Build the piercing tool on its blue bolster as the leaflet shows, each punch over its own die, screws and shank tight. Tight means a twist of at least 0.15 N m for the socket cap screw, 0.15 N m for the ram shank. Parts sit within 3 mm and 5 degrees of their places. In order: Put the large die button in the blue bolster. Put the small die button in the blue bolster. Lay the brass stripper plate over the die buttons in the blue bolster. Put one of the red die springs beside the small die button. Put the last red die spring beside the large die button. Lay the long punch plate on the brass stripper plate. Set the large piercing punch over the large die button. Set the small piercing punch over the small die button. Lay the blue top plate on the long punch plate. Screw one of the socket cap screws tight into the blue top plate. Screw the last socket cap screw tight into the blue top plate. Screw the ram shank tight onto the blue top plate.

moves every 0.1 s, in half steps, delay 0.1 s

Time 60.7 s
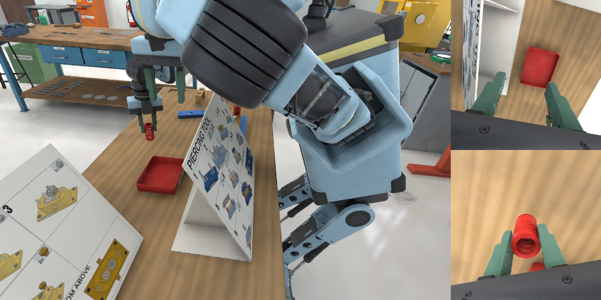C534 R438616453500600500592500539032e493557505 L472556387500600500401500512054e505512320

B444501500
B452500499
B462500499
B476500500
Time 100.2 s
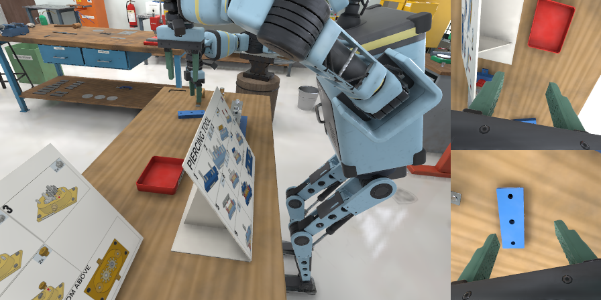C534 R469610518501600499539499408074e535555558 L473557425500600500401500512057e529513373

R471516513501518502500
hold
hold
R500500500
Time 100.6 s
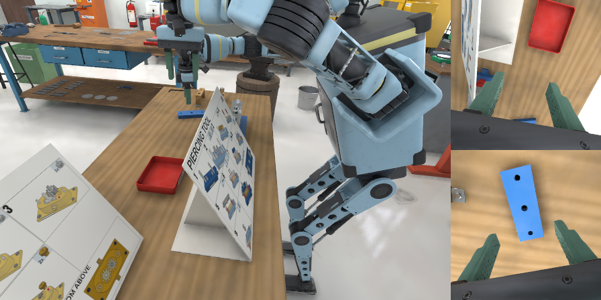C534 R461614521501600499523499403074e533556551 L473557424500600500401500512057e529513373

R503504501
R509526501501500502500
R515550502
R518568503500502500500
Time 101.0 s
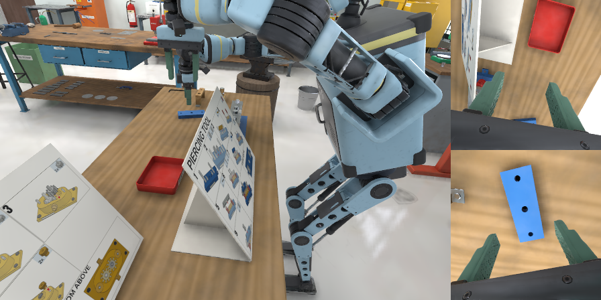C534 R462616521500600500523500403074e534558553 L473556424500600500401500512057e529513373

R516572504
R511560501
R504542501
R500522500
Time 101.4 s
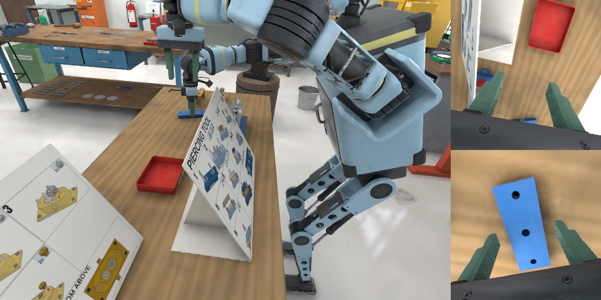C534 R466631522500600500522500402074e535566555 L473557425500600500401500512057e529513373

hold
hold
hold
R500498500500500500460
R500500500500500500460
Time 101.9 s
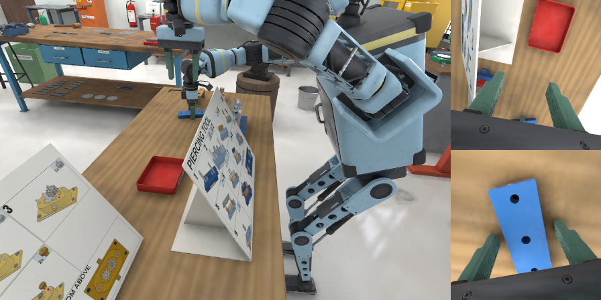C534 R465633522500600500522500402074e535566555 L473556424500600500401500512057e529513373

R500500500500500500460
R500500500500500500460
R500500500500500500490
R500500500500500500490
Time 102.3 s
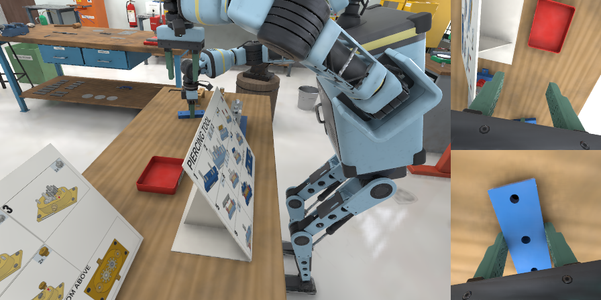C534 R465633522500600500522500402048e535566555 L473557424500600500401500512057e529513373

R500500500500500500490
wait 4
R502474499500498500500
R506450494500492500500
R525428473501472502500
R552422451500450500500
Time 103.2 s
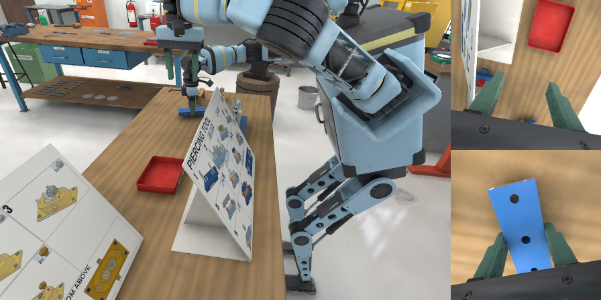C534 R467627521500600500527500404048e536564556 L472557425500600500401500512057e529513373

R567428438500436500500
R571440432500428500500e505466517
R575448431499426498500e503470510
R573446431499426498500e501474502
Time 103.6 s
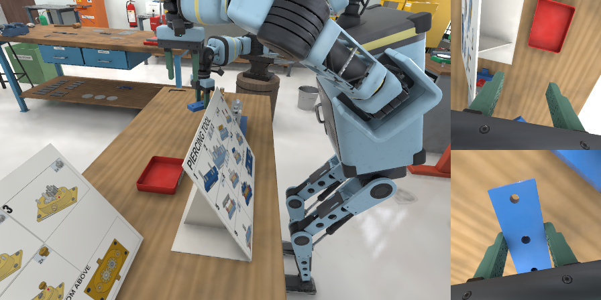C534 R483612505500600500575500433048e537555562 L473557425500600500401500512057e529513373

R573446431500426500500e496474493
R572448434500430500500e495474489
R557458447500444500500e493480485
R540468460500458500500e496486489
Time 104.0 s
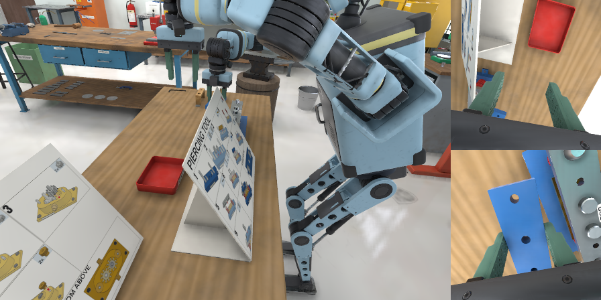C534 R498603492499600501598501478048e536551561 L473557424500600500401500512057e529513373

R521482481499478498500e498492492
Re499496498
R499496498
R499494498
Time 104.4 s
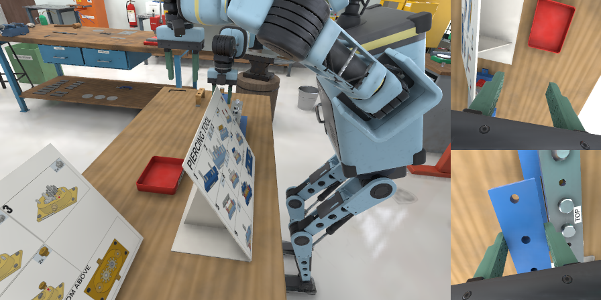C534 R501601490500600500599500488048e536550560 L473557425500600500401500512057e529513373

hold
hold
hold
R502494499
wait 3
R522496497
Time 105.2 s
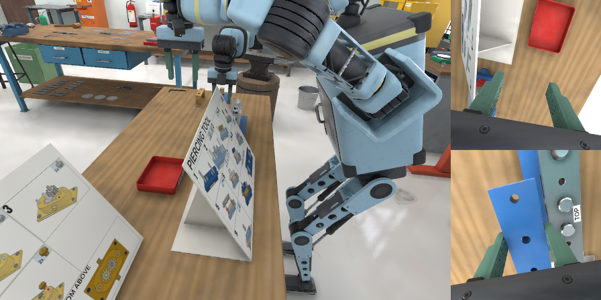C534 R501601490500600500599500488048e536550559 L473557425500600500401500512057e529513373

R544498495
R560498492498500501500
R565498493
R548504494
